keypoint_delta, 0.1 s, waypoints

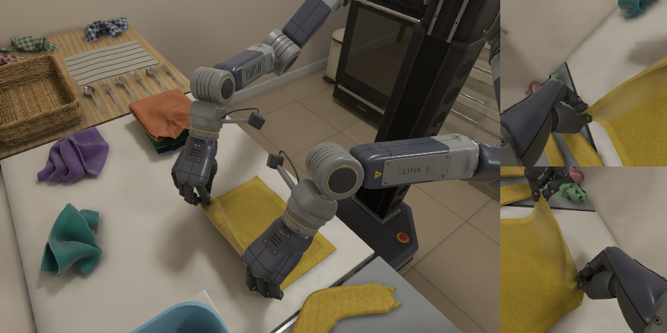R -99 544 442, 0 100 0, -35 0 -94, 0, tips 13 43 124, 22 50 126, 1 51 126, -12 47 122, -27 49 109. L 25 544 261, 4 100 -5, 82 -1 57, 0, tips 17 -42 124, 22 -52 126, 6 -52 126, -13 -47 121, -28 -49 109. Base. Camera 1415, 0 71 70, 100 0 0

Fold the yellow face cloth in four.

R487515485504498513504500513t509543472i495474485m504487493r500500500l500500500 L483514490511498507511500507t505457472i496529485m498514493r500499500l500500500 B500500500
